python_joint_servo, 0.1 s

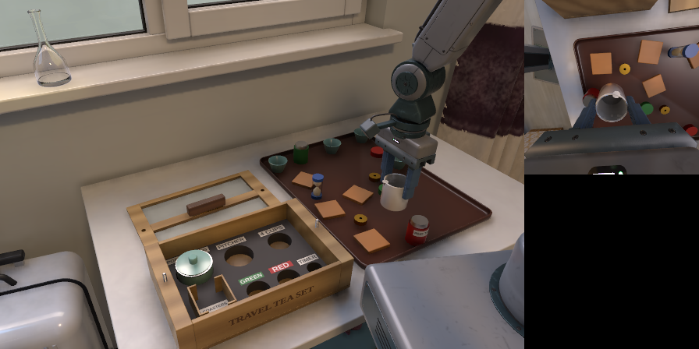R joints 10 27 23 134 -27 24 -74, 411 64 116, 0 0 -100, 94 33 0, 53. Torso joints 532. Base. Camera -236 413 594, 83 -10 -55, -13 -99 -1
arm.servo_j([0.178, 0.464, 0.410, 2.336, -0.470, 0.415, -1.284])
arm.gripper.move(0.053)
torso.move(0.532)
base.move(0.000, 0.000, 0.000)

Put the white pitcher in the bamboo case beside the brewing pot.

arm.servo_j([0.057, 0.437, 0.442, 2.328, -0.431, 0.450, -1.170])
arm.gripper.move(0.044)
